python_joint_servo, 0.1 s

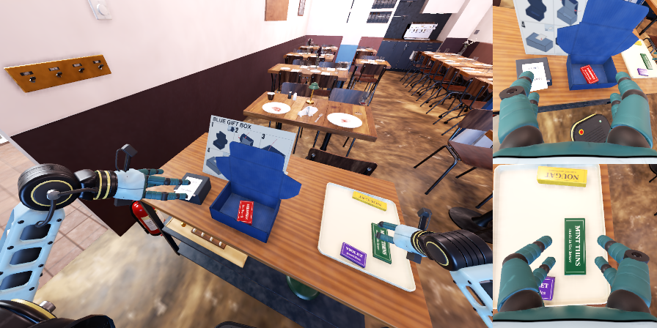R joints -17 51 11 122 32 -73 127, 462 -416 90, 54 -17 -82, -30 -95 0, 63, tips 19 -40 131, 19 40 131, -19 40 131, -19 -40 131. L joints -17 40 40 143 -102 81 -86, 406 284 271, 67 -44 -60, -39 -89 22, 112, tips 19 66 131, 19 -66 131, -19 -66 131, -19 66 131. Torso joints 692. Base. Camera 134 15 620, 74 13 -66, 18 -98 0
right.servo_j([-0.297, 0.884, 0.185, 2.127, 0.559, -1.268, 2.216])
right.gripper.move(0.063)
right.move_thumb(0.019, -0.040, 0.131)
right.move_index(0.019, 0.040, 0.131)
right.move_middle(-0.019, 0.040, 0.131)
right.move_ring(-0.019, -0.040, 0.131)
left.servo_j([-0.305, 0.699, 0.699, 2.499, -1.777, 1.420, -1.495])
left.gripper.move(0.112)
left.move_thumb(0.019, 0.066, 0.131)
left.move_index(0.019, -0.066, 0.131)
left.move_middle(-0.019, -0.066, 0.131)
left.move_ring(-0.019, 0.066, 0.131)
torso.move(0.692)
base.move(0.000, 0.000, 0.000)

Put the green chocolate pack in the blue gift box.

right.servo_j([-0.290, 0.881, 0.173, 2.117, 0.553, -1.261, 2.216])
right.gripper.move(0.064)
right.move_ring(-0.019, -0.040, 0.130)
